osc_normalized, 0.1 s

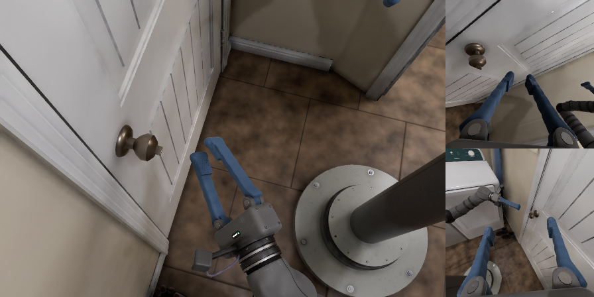R 422 -84 1250, 51 70 -50, 86 -45 25, 124. L 581 153 1057, 59 -81 -4, -49 -40 78, 28. Camera 525 363 1663, 5 -34 -94, -98 -19 1

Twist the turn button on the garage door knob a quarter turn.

[0.000, 0.000, 0.000, 0.000, 0.000, 0.000, -1.00, 0.003, -0.004, -0.001, -0.013, -0.007, 0.008, 0.55]
